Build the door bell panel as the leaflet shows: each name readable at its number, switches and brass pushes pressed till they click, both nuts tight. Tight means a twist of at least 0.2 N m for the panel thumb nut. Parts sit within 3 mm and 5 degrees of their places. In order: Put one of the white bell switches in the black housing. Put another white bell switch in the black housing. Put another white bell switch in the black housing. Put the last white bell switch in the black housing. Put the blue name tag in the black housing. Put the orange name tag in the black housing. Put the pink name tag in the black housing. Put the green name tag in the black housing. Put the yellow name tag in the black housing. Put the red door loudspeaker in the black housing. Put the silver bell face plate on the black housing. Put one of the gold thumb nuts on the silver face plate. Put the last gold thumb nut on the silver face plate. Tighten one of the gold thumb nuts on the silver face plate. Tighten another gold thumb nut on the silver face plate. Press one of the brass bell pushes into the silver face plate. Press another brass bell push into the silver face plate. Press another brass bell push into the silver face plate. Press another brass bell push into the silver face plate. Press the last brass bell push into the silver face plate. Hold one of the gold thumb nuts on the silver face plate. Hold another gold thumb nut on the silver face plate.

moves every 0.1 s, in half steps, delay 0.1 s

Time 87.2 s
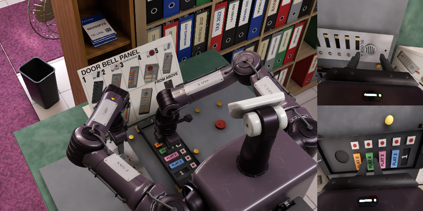C550 R508853486500600501550501413019e574750496 L460842484500600500449500586060e452744415

R506500500
R502500501
R502502501
R502504500
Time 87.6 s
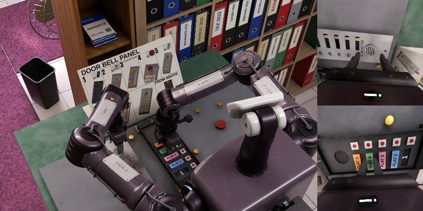C550 R508853486500600500550500414019e574750496 L460842483500600500449500586060e452744415

R501504498
hold
hold
hold
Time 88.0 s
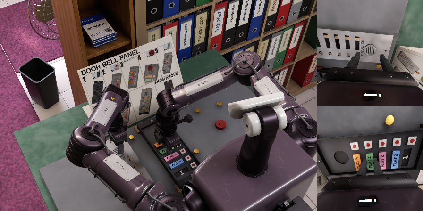C550 R508854486500600500550500414019e574750496 L460842483500600500449500586060e452744415

R502500500500500500510
R502498500500500500507
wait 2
R503496497
R503496497
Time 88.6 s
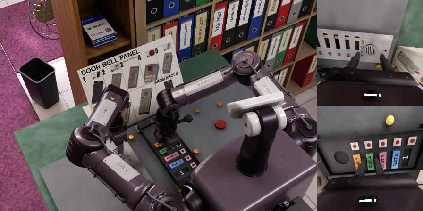C550 R509854487500600500550500413026e574750496 L460842483500600500449500586060e452744415

hold
hold
R502488500
R504476499
R510468500500502500500
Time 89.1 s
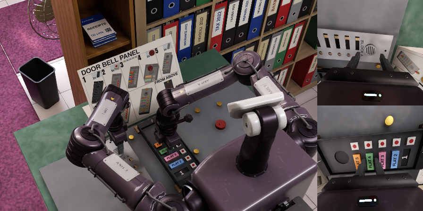C550 R509851487500600500550500413026e575749496 L460842483500600500449500586060e452744415

R521466503500506500507
R543474508500514500500
R565484513500520500500
R583490518500526500500
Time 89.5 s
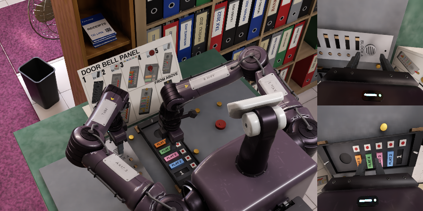C550 R517845488500600501541501409026e585746499 L460842483500600500449500586060e452744415

R597496523500530500500e589496517
R607500525500532500500e598494511
R611500524500534500500
R611498524500536500500
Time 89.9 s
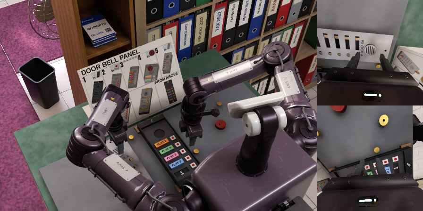C550 R537845493500600501521501402033e608746501 L461842483500600500449500586060e452744415

R611498524500534498500
R611500524500534498500
R609500524500536500500e605502467
R609498524500536500500
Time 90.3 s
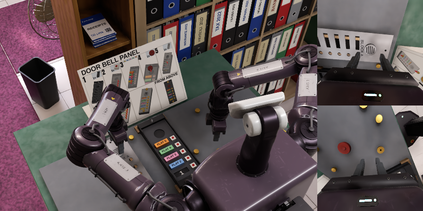C550 R562845499500600501494500400033e633747496 L461842483500600500449500586060e452744415

R611498522500534498500
R611500522500534498500
R609498524500534500500
R609498524500534500500
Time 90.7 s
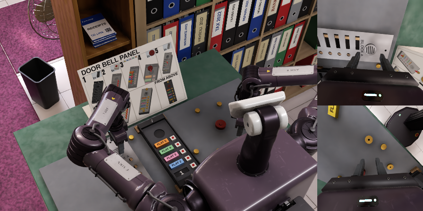C550 R590845505499600500464500407033e655751482 L461842483500600500449500586060e452744415

R609498524500536498500
R605498523501534498500
R598500521502532500500
R584500516500528500500
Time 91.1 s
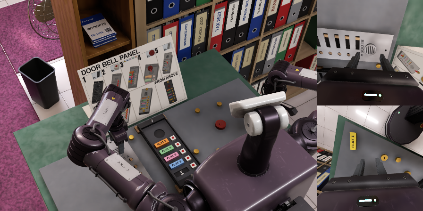C550 R611845510500600500444500417033e668755466 L461842483500600500449500586060e452744415

R567498514500522500500
R546496509501514498500
R528498503501508498500
R511498501
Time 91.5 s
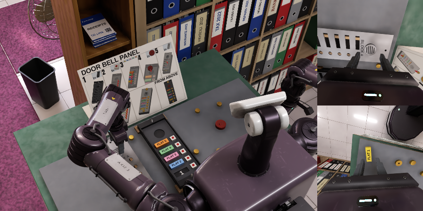C550 R625845513500600500432500427033e671756460 L461842483500600500449500586060e452744415

R502498500500502500500
hold
hold
hold
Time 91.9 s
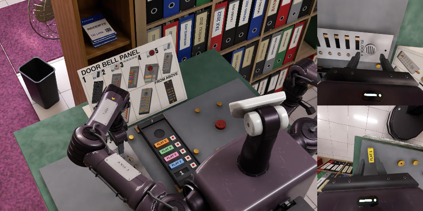C550 R625845514500600500431500428033e671756460 L461842483500600500449500586060e452744415

hold
R499498494
R497496495
hold
hold
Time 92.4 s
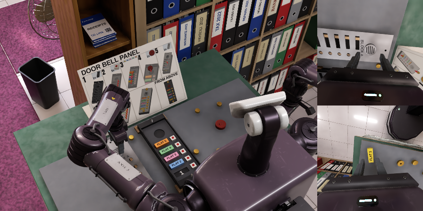C550 R625845513500600500431500428033e671756460 L461842483500600500449500586060e452744415

hold
R499512496e496516507
R499524494e496512509
R497530497e493502512
R497532497500498500500
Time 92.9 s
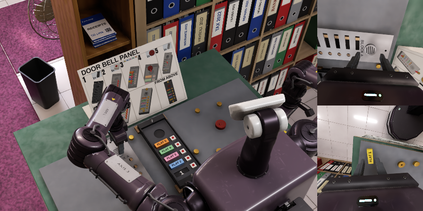C550 R624849513500600500431500428033e671758461 L461842483500600500449500586060e452745415

R497534497
R499532496500500500467
R500520498
R499510496
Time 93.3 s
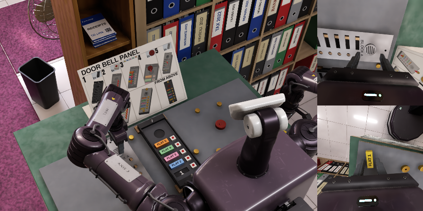C550 R624856513500600500431500427033e670757463 L461842484500600500449500586060e452745415

hold
hold
hold
hold
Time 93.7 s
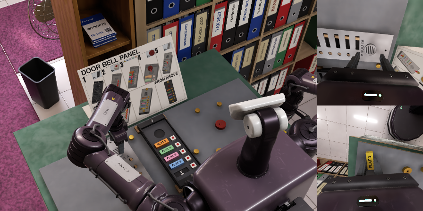C550 R624857513500600500431500427019e670757463 L461842483500600500449500586060e452745415

hold
R499480496
R499460496
R492448492500496500500
R480448486500492500500
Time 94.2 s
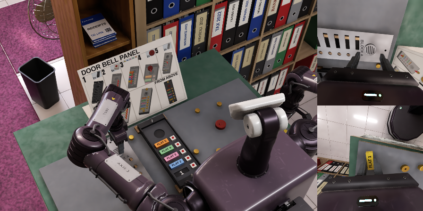C550 R624852513500600500432500427019e671758461 L461842484500600500449500586060e452745415

R459458477500486500500
R438472468500478500500
R419486458500472498500
R407496451500466500500
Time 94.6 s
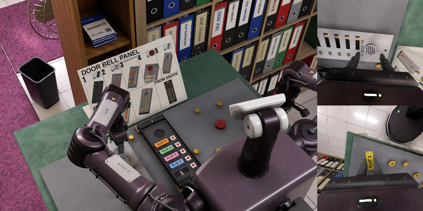C550 R613844508500600500442500418019e668756466 L461842483500600500449500586060e452745415

R398498445500462500500
R393498442500462500500
R393498442500462500500e423482581 Le503502503
R393498442498462500500e407480583
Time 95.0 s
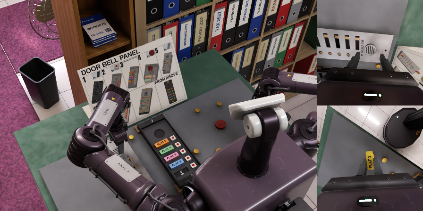C550 R587844495501600501472501404019e655753482 L461842483500600500449500586060e452745415

R391498443500460502500e396480578
R391500443500460502500
R391498443500462500500
R390498441498462500500e357480546
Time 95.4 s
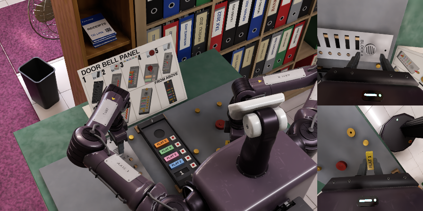C550 R566844484500600501498501400019e630750497 L461842484500600500449500586060e452745415

R392498440498460500500e353474529
R393498444500460502500e363486514
R398500445500462502500e372498501
R404502448500466500500e380502491
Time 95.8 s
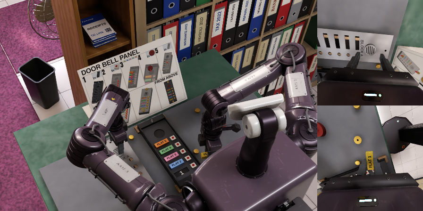C550 R539844471500600500531500405019e599747501 L460842483500600500449500586060e452745415

R417508455500470500500e397508485
R433514463500474502500e421510483
R457516476500482502500
R476516487500490502500
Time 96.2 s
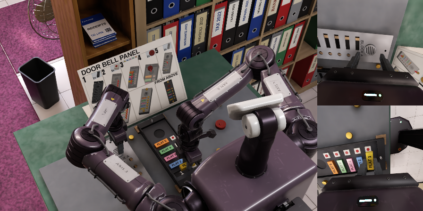C550 R524847463500600501548500412019e580748498 L460842483500600500449500586060e452744415

R490508492
R499502496
hold
hold
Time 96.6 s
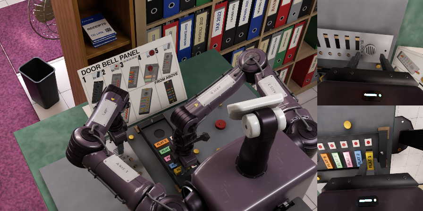C550 R522848462500600501551501414019e579749497 L460842483500600500449500586060e452744415

hold
hold
R504498501
hold
R504500501
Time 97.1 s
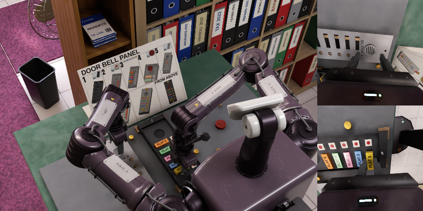C550 R522848462500600501550501414019e579749497 L460842483500600500449500586060e452744415

hold
hold
hold
R501498498
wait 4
R500510498
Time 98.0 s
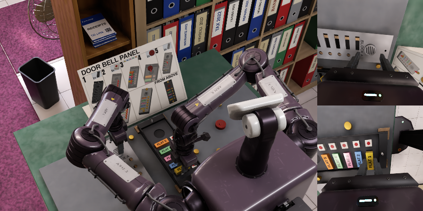C550 R522848462500600501551501414019e579749497 L460842483500600500449500586060e452744415

R500520498
R501520498
R501516498
R502508501
